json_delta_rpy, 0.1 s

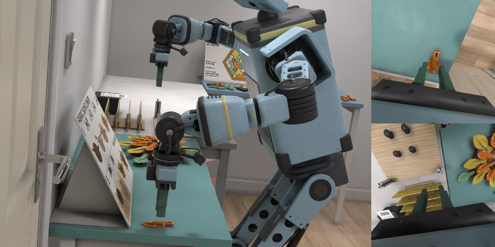R 404 -355 202, 0 0 -100, 1 100 0, 28. L 412 576 43, 1 -1 -100, -3 100 -1, 28. Base. Camera 513 1969 587, -10 -97 -22, -99 7 11

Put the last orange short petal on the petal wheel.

{"left": {"position": {"x": -0.4, "y": 1.2, "z": -8.1}}}
